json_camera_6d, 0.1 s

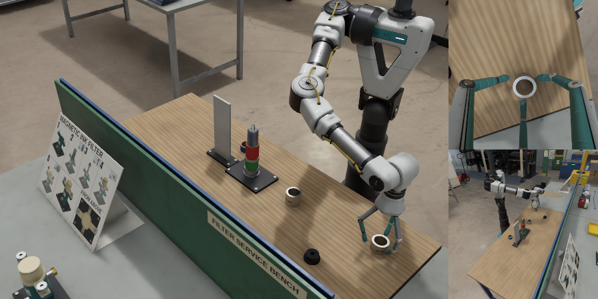R 485 285 1458, 1 80 60, 98 12 -17, 72, tips 0 -43 199, 37 21 199, -37 22 199. Base. Camera 1968, -1 -80 -60
{"arm": {"position": [0.485, 0.285, 1.458], "rotation": [0.205, -0.593, 0.778, 0.979, 0.117, -0.168], "gripper": 0.072, "thumb": [0.000, -0.043, 0.199], "index": [0.037, 0.021, 0.199], "middle": [-0.037, 0.022, 0.199]}, "base": [0.000, 0.000, 0.000]}

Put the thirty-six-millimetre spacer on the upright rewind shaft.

{"arm": {"position": [0.486, 0.290, 1.462], "rotation": [0.204, -0.591, 0.780, 0.979, 0.117, -0.168], "gripper": 0.072, "thumb": [0.000, -0.042, 0.200], "index": [0.037, 0.021, 0.199], "middle": [-0.037, 0.022, 0.199]}, "base": [0.000, 0.000, 0.000]}
